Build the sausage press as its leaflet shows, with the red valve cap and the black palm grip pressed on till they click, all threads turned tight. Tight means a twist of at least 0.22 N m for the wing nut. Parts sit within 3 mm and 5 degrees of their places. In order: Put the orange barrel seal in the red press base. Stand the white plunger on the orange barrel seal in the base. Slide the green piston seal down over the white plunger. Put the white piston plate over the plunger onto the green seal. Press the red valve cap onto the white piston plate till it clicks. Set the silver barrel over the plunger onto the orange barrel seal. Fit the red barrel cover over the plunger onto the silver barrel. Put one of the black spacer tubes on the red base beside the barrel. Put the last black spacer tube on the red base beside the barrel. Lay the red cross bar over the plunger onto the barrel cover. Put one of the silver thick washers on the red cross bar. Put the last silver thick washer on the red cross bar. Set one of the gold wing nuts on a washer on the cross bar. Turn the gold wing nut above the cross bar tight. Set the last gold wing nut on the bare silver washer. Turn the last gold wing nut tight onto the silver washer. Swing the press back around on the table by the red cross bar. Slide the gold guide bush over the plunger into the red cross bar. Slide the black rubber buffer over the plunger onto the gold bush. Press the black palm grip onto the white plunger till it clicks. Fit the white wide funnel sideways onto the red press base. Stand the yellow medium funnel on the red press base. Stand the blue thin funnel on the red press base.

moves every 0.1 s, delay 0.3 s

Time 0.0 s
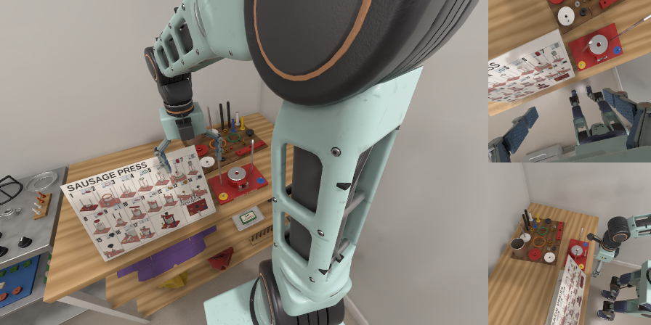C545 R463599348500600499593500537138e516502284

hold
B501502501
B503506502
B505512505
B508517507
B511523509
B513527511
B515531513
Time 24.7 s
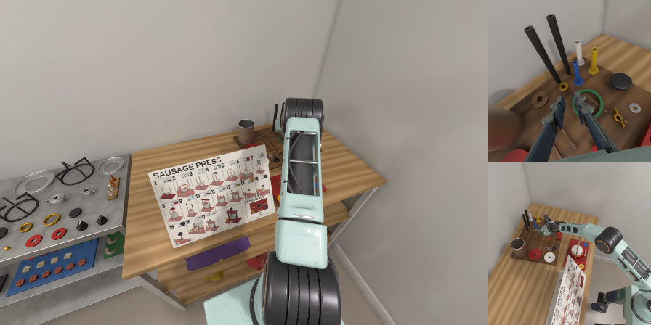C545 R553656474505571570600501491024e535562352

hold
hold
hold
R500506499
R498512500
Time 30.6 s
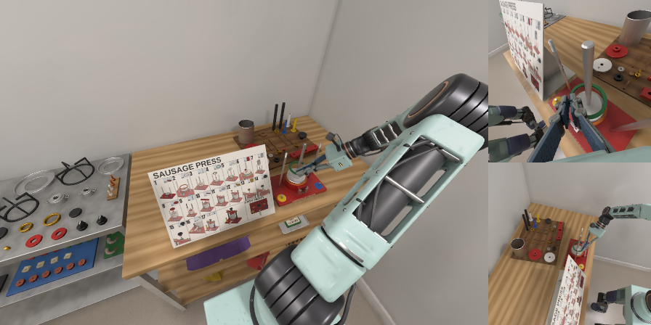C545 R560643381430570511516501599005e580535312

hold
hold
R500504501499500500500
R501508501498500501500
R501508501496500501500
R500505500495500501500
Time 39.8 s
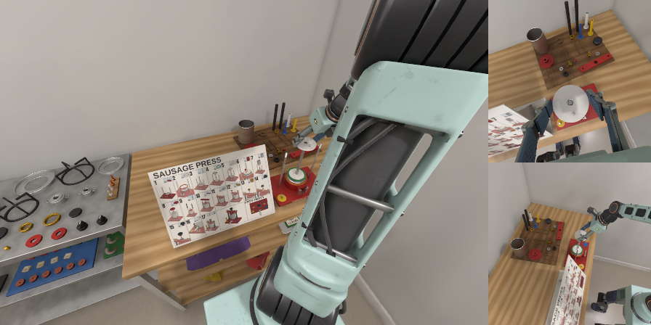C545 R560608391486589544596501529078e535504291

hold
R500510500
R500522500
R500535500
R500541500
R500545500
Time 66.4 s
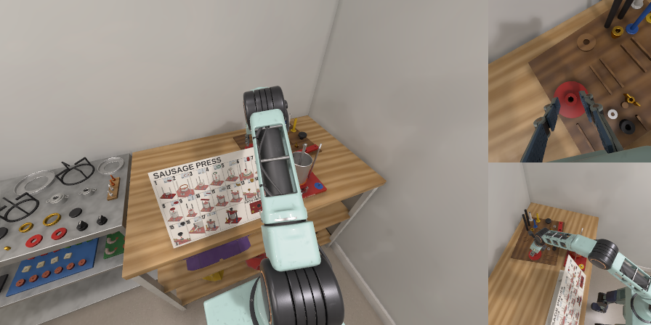C545 R513659451496594533599501511048e513553349

R500507500
R499513500
R499514500
R500509501
R500505500
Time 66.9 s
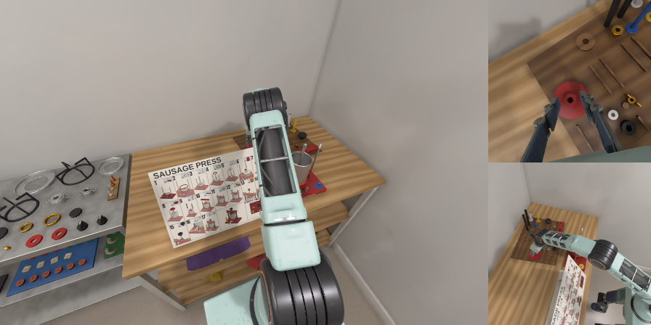C545 R513661451496594533599500510048e512554350

R500503500
hold
hold
R500500500500500500474
hold
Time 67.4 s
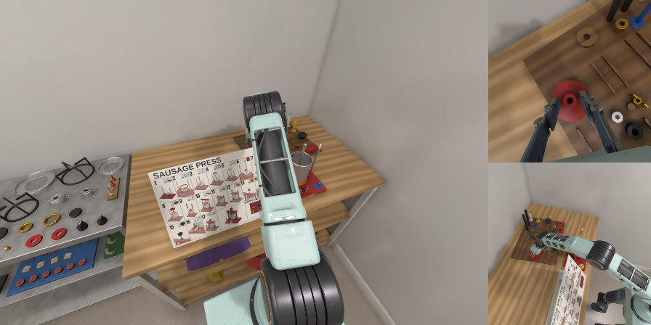C545 R512665451496594533599500511048e512557351

hold
hold
hold
hold
hold
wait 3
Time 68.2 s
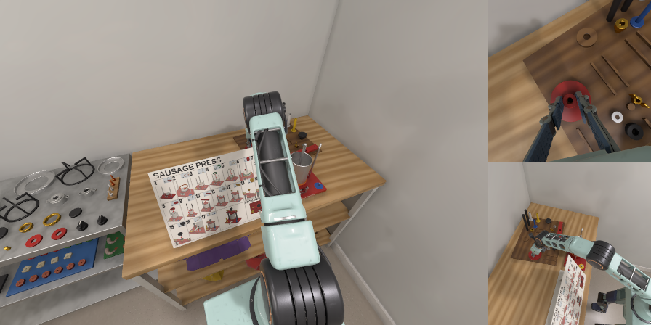C545 R512665451496594533599500511031e512557351

R502488498
R506474494
R512460488501500500500e502467484
R518455481
R521454476501499500500
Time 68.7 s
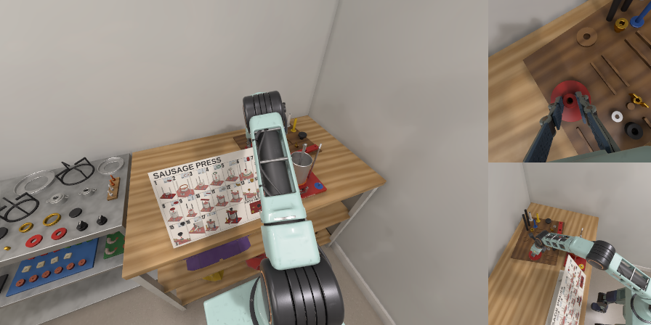C545 R513664451496594533599500511031e513556350

R524456473501498500500
R525458471501498500500
R525459470501498500500
R526459469499498500500
R526459469498498500500
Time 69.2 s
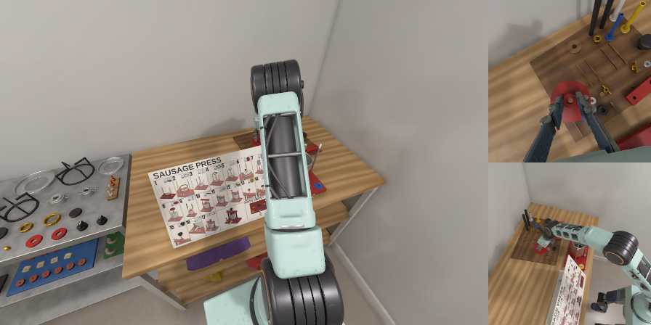C545 R522641441495593536599500512031e517535338

R526460469496498500500
R526461467495498499500
R526462466494498499500
R527463464495498499500
R527468463497498499500
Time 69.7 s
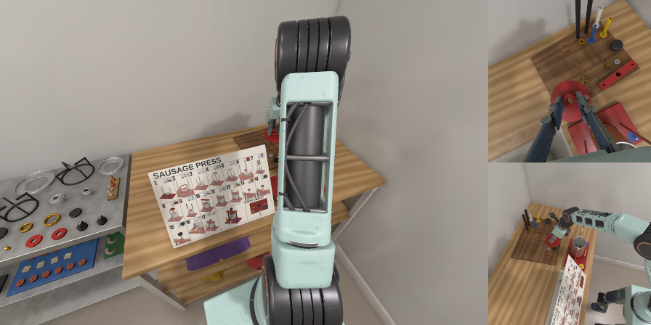C545 R536620424494594534599501516031e524518322

R528472460499497500500
R528480458502497501500
R527488459504497501500
R520496468503498500500
R514500477501499500500
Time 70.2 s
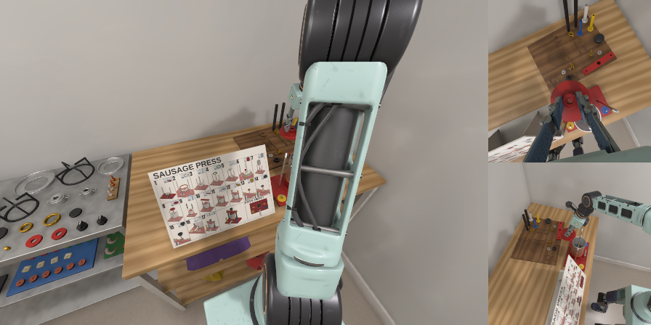C545 R550602405494596528598500520031e528509305

R507501489
R503500497500500500500
hold
hold
R500503500
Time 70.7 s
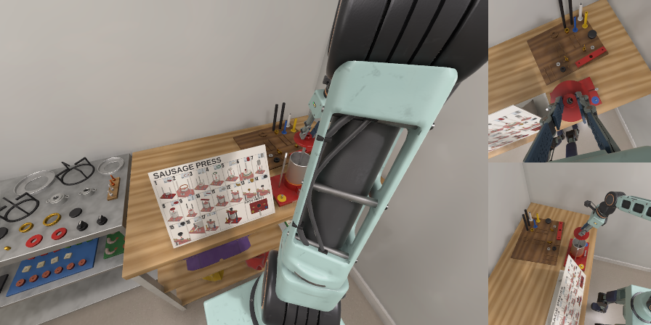C545 R560599390492594533597501523031e530504292

R500507500
R500509500
R500508500
R500507500
R500505500
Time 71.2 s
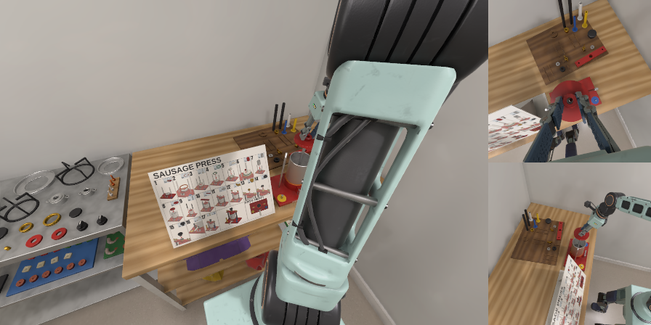C545 R560601390492594533597500523031e530504293

R500502500
hold
hold
R500510499
R500522499
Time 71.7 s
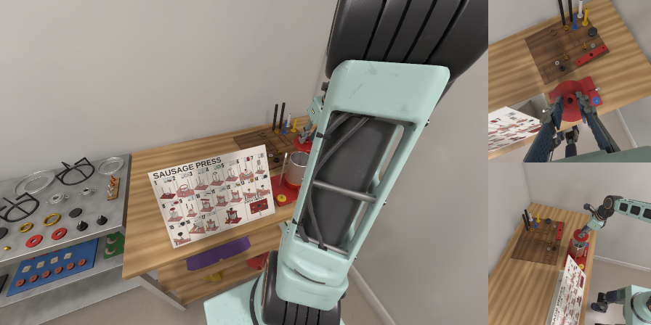C545 R560605390492594533597500523031e531505294

R500532500
R500534500
R500528500
R500518499
R500511499
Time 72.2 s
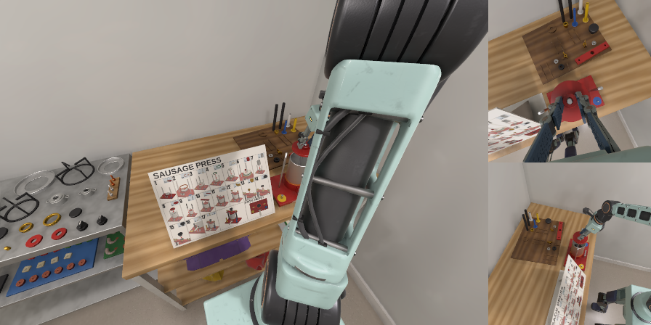C545 R560613390492594533597500523031e532506297

R500508499
R500504500
hold
hold
R500497500
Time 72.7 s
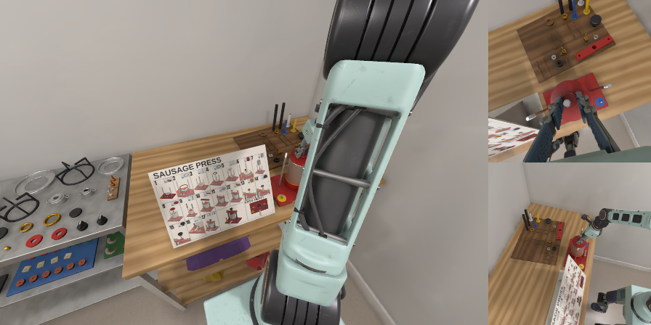C545 R560623390492594533597500523031e533508302

R500493500
R501492500
R500495500
hold
hold
R500499500498500500500
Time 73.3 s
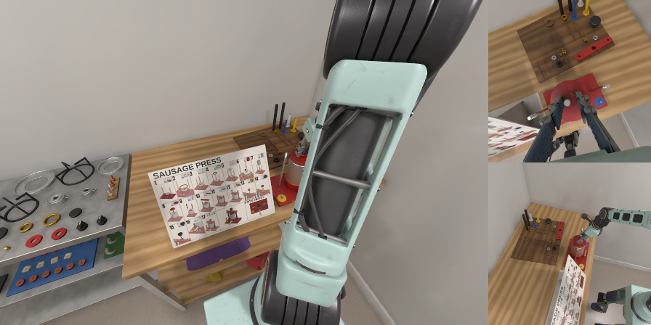C545 R560622390492594533597500523031e533507301

R500500501496500500500
R500502501
R499504500
R500505499
R500506500
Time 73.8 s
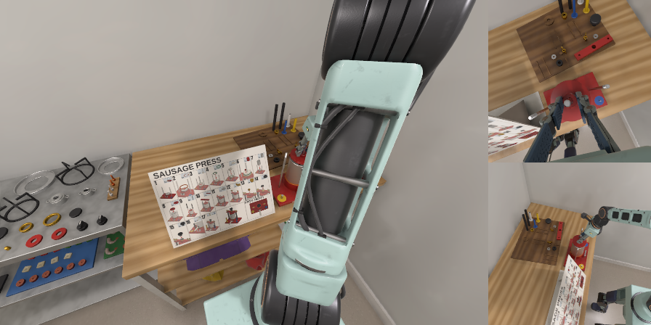C545 R560621390492595530597501523031e533508302

R500504500
hold
hold
R500497500
R500492500
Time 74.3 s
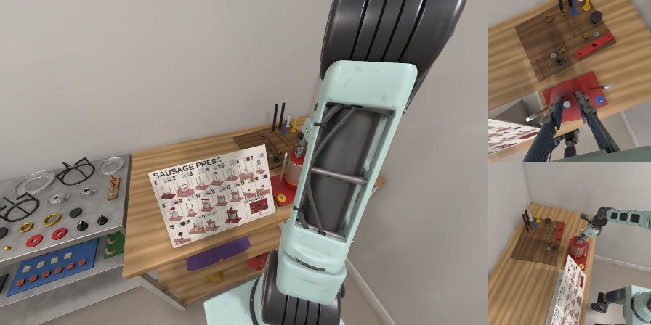C545 R560623391492595530597501523030e533508304

R500492500
hold
hold
hold
R500500500498500499500
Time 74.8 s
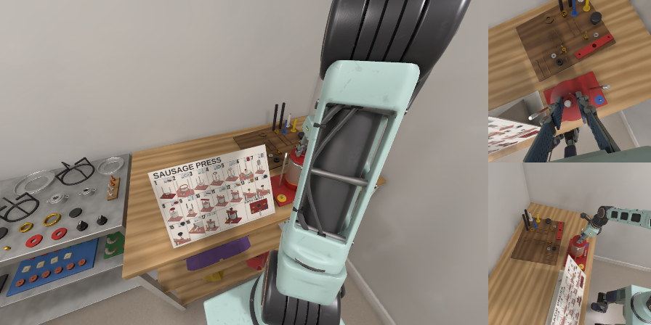C545 R560621390492595529597501523030e533508303

R500502501496500498500
R500506501
R500508500499500500500
hold
hold
hold
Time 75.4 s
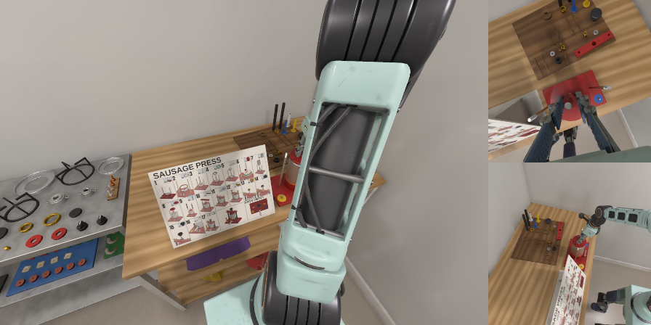C545 R560623390494596526597500523030e532509305

R500500500
R500499499
R500498499
hold
R500499499
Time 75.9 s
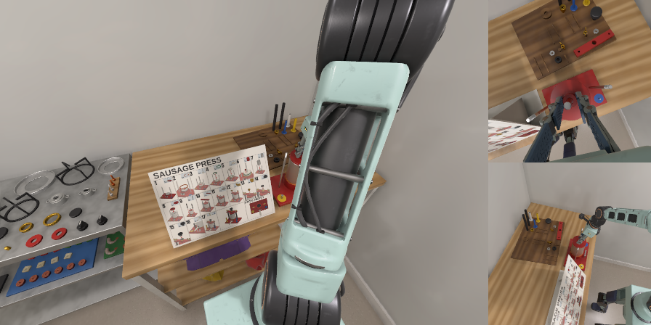C545 R560623390493596526597501523030e532509305

hold
R500500499498500500500
R500501500
R500502501498500500500
R500501500498500500500
hold
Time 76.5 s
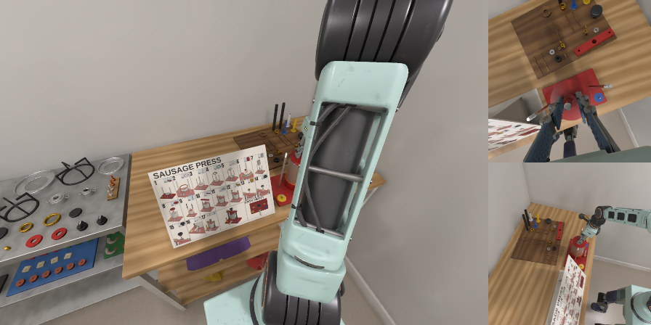C545 R560623390493597524597501523030e532509305

hold
R500501500500500500510
hold
hold
hold
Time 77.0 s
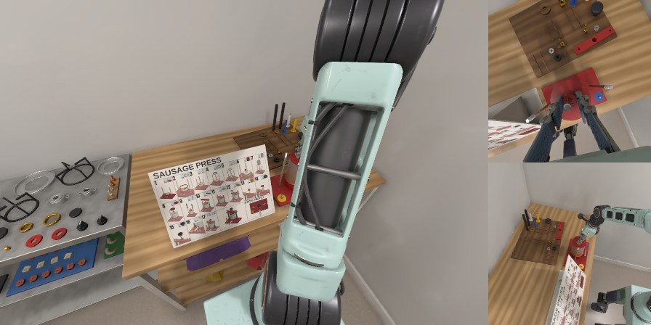C545 R560624390493597522597501523030e532510307

R499498501
R497489506
R493480512501500500500
R483476522502499500500
R473476532502498501493
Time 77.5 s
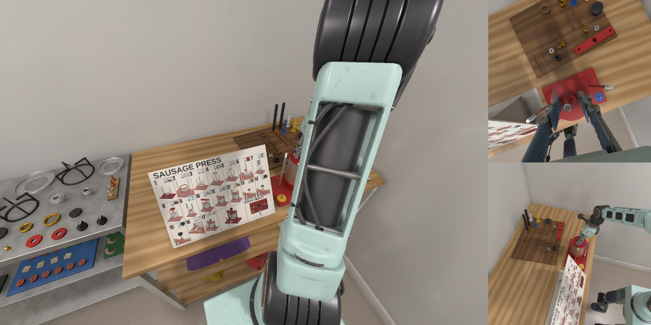C545 R560623391493597522597501523041e532510307

R464482535503498501500
R458489534504498501500
R455494531506499501500
R452498531507499502500
R451501529508499502500
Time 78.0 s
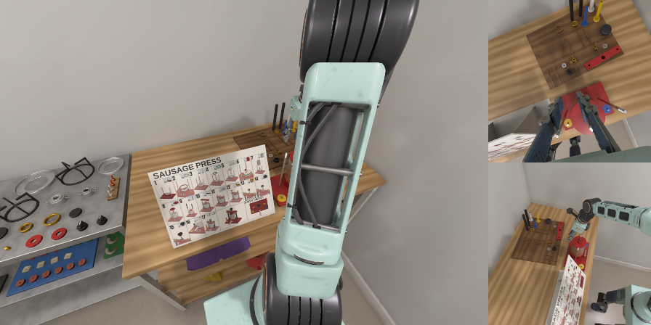C545 R546612405492596526597501526034e528510308

R452503528508499502500
R451504527508499503500
R451504528508499503500
R452503528507499502500
R451504527506498501500e479512515
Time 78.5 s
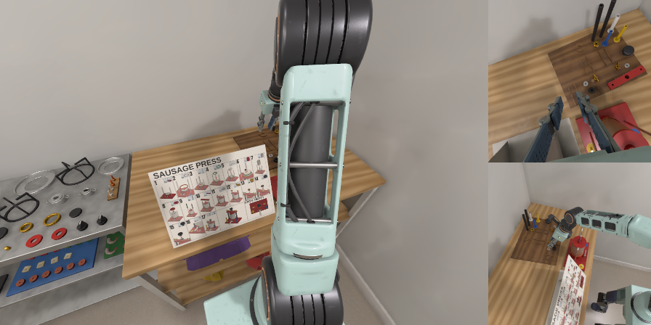C545 R520612421488592538596501528034e522513313

R452506526506497502500e480512514
R456506523507498502500e484511512
R466505518507498502500e490508508
R476503511506499502500
R489501505
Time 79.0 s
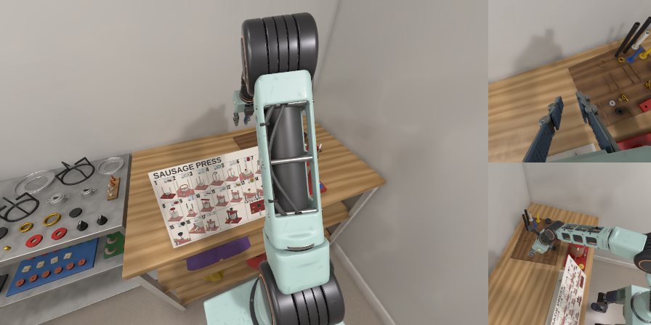C545 R494615435484587547595501531034e512518321

R497500501
hold
hold
hold
R500500500
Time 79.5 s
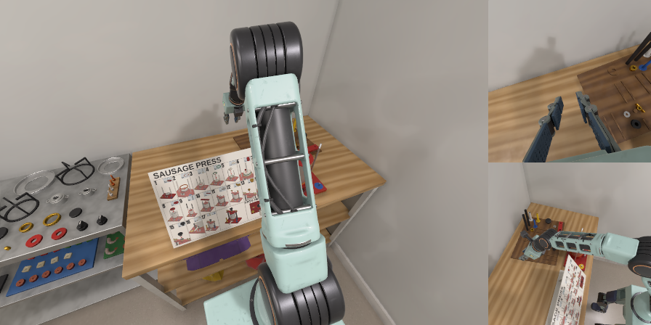C545 R485616439482583553595501532034e508521323

B500499500
B500496500
B500493500
B500489500
B500486500
B500483500
B500480500
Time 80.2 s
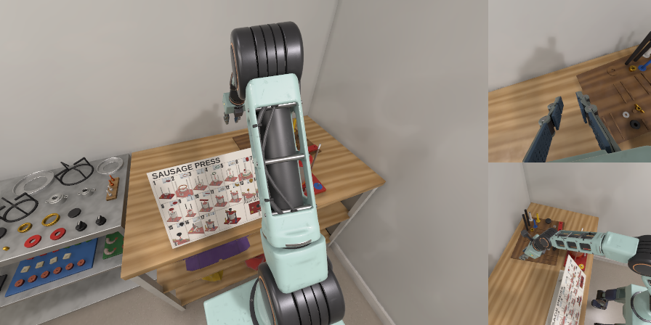C545 R485616439482583553595501532034e508521323

B500477500
B500475500
B500473500
B500471500
B500469500
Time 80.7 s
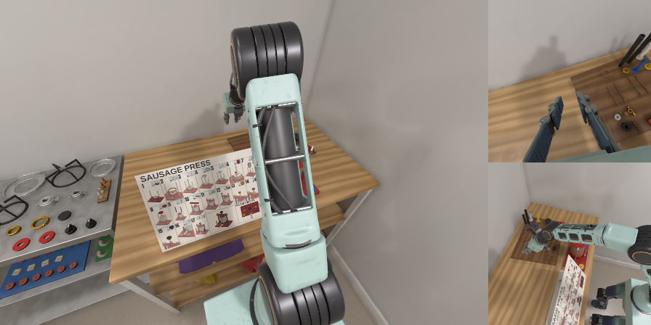C545 R485616439482583553595501532034e508521323

B500467500
B500464500
B501463500
B501462500
B500462500
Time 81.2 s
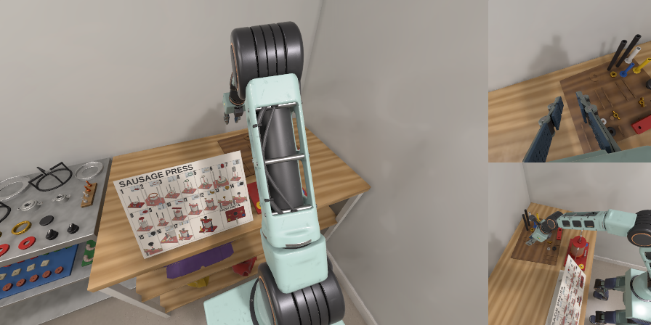C545 R485616439482583553595501532034e509521323

B499461499
B500461499
B500461500
B500461500
B500461500
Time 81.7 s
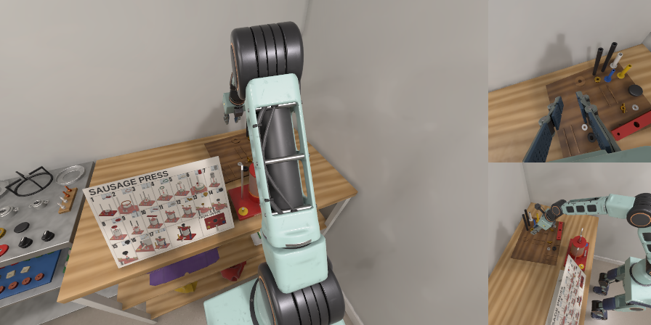C545 R485616439482583553595501532034e510521324

B500462500
B500462500
B500464500
B500465500
B500467500
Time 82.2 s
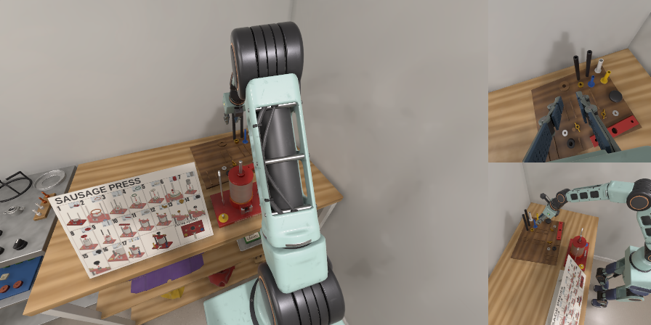C545 R485616439482583553595501532034e508521323

B500468500
B500471500
B500473500
B500475500
B500477500
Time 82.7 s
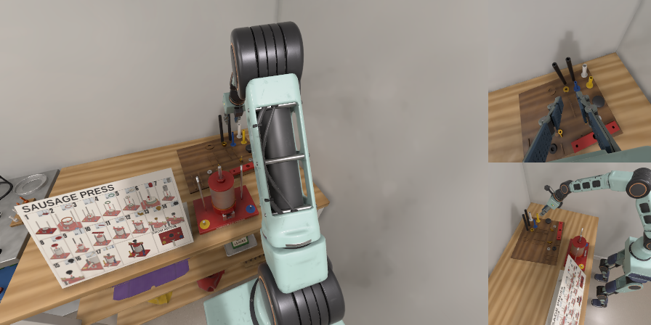C545 R485616439482583553595501532034e508521323

B500481500
B500483500
B500486499
B500489499
B500493500
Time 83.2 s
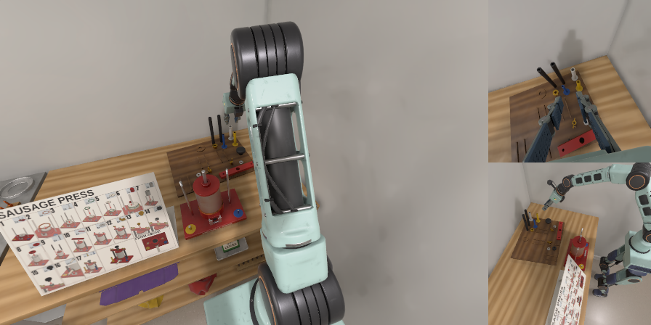C545 R485616439482583553595501532034e508521323

B500496501
hold
hold
R495492503501500500500
R490484507502500501500
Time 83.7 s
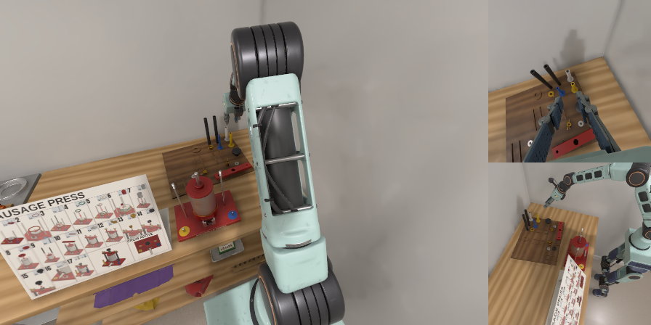C545 R485616439482583553595501532034e508521323

R479484513504499501500
R469489519504498501500
R463499524505498501500
R461507526506499502500
R462513525507499503500
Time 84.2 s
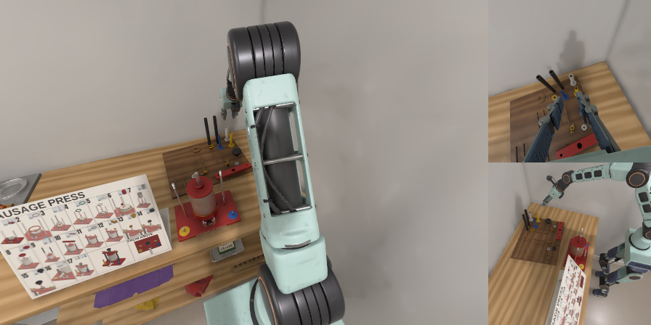C545 R481611443481581555595501532034e506521323

R462515524507499503500
R466516522506499502500
R468515521505499502500
R476512516
R484508510
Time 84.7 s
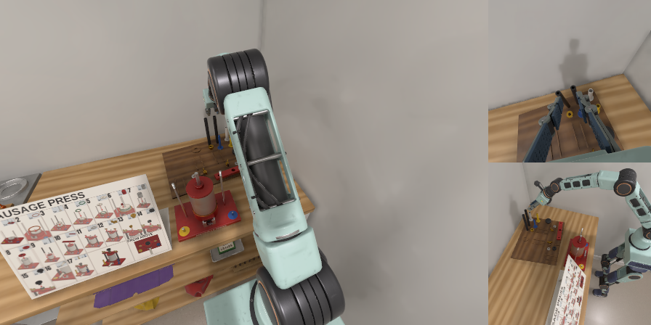C545 R462614454477575562594501535034e497532331

R493503505501500500500
R498501502
hold
hold
hold
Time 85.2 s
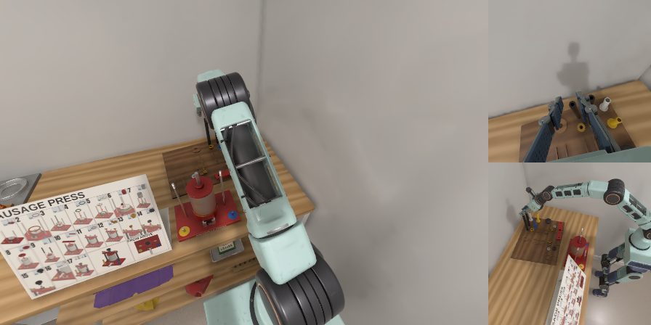C545 R449620462475572565594501535034e491542337

hold
R501500500
R502500500
hold
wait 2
R500508501
